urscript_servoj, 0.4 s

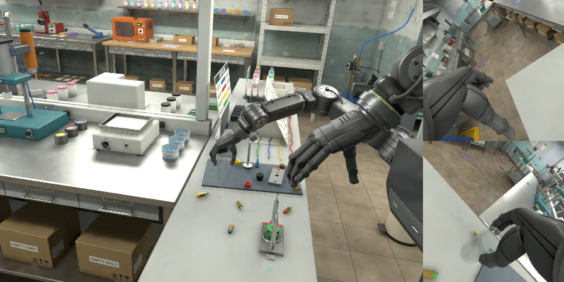R joints 117 52 -120 90 82 -53 41, 622 -294 160, 0 -1 -100, 100 0 0, 45, tips 12 11 104, 20 68 106, 5 68 105, -8 35 49, -18 34 45. L joints 165 46 -133 85 117 -80 26, 486 299 455, 0 0 -100, -100 0 0, 81, tips 13 10 103, 18 -89 104, 3 -90 105, -11 -90 102, -24 -88 86. Torso joints 684. Base. Camera 665 771 719, 0 -91 -41, -100 -3 5
servoj([2.0464, 0.9102, -2.0897, 1.5661, 1.4391, -0.9200, 0.7230]) # right
rq_move(113) # right
set_thumb([0.012, 0.011, 0.104]) # right
set_index([0.020, 0.068, 0.106]) # right
set_middle([0.005, 0.068, 0.105]) # right
set_ring([-0.008, 0.035, 0.049]) # right
set_little([-0.018, 0.034, 0.045]) # right
servoj([2.8856, 0.8042, -2.3255, 1.4767, 2.0421, -1.3992, 0.4573]) # left
rq_move(0) # left
set_thumb([0.013, 0.010, 0.103]) # left
set_index([0.018, -0.089, 0.104]) # left
set_middle([0.003, -0.090, 0.105]) # left
set_ring([-0.011, -0.090, 0.102]) # left
set_little([-0.024, -0.088, 0.086]) # left
set_torso([0.684])
set_base([0.000, 0.000, 0.0000])

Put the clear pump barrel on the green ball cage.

servoj([2.1005, 0.7659, -2.0819, 1.7821, 1.3311, -1.0133, 1.1027]) # right
rq_move(160) # right
set_thumb([0.012, 0.017, 0.104]) # right
set_index([0.020, 0.065, 0.105]) # right
set_middle([0.005, 0.064, 0.105]) # right
servoj([2.8864, 0.8055, -2.3257, 1.4786, 2.0420, -1.3989, 0.4582]) # left
